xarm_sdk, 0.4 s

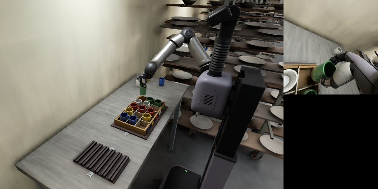R 487 -92 146, 0 -1 -100, 71 -71 0, 41, tips 13 12 104, 20 65 105, 5 66 105, -8 35 47. Base. Camera 37 860 696, 37 -78 -50, -89 -45 4
arm.set_servo_cartesian([486.5, -92.0, 145.6, 179.8, 0.3, 45.0])
arm.set_gripper_position(436)
arm.move_thumb(12.9, 11.8, 104.4)
arm.move_index(19.9, 65.5, 105.2)
arm.move_middle(5.3, 66.2, 105.2)
arm.move_ring(-8.1, 35.4, 47.3)
base.move(0.0, 0.0, 0.0)

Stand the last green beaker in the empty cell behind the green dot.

arm.set_servo_cartesian([484.6, -78.8, 140.0, 180.0, 0.2, 45.1])
arm.set_gripper_position(278)
arm.move_thumb(13.0, 24.4, 102.7)
arm.move_index(19.4, 59.7, 104.6)
arm.move_middle(5.3, 59.4, 103.4)
arm.move_ring(-8.1, 34.7, 48.1)
base.move(0.0, 0.1, 0.0)
